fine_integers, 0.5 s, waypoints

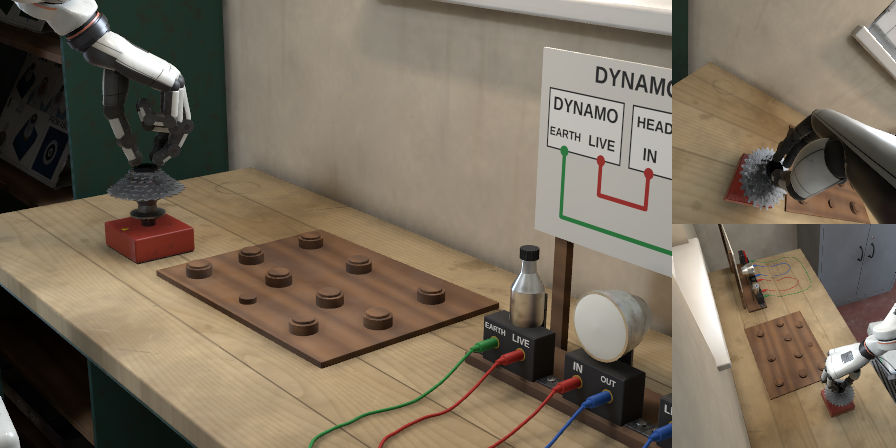R 470 299 155, -2 -1 -100, 100 -6 -2, 12, tips 22 50 176, 33 83 178, 9 83 178, -14 57 94, -31 55 85. Camera 16 -1311 581, 41 86 -31, 90 -43 -1
47048,29874,15545,-22838,-21487,418,1209,2158,4965,17646,3328,8278,17815,874,8329,17766,-1406,5686,9352,-3058,5499,8471

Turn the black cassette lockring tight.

47314,29968,15745,-19831,-24254,-26,1211,2157,4945,17650,3330,8297,17821,874,8347,17774,-1411,5691,9368,-2985,5482,8376
